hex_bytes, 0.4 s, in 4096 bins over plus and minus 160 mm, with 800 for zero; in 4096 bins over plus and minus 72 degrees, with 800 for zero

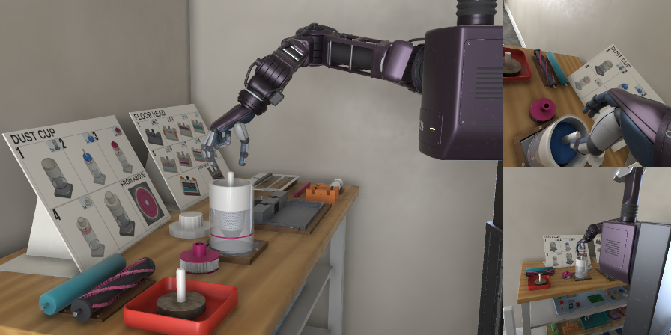R -49 183 1094, 0 100 0, -99 0 -14, 44, tips 12 10 104, 20 66 105, 5 67 105, -8 36 50, -18 34 45. Base. Camera 381, 0 18 98, 100 0 0

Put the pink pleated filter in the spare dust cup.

AE3A3C8EB8077FE9D961C80080C8078018127FF80D7F88018017F98297FF7FE813800800800
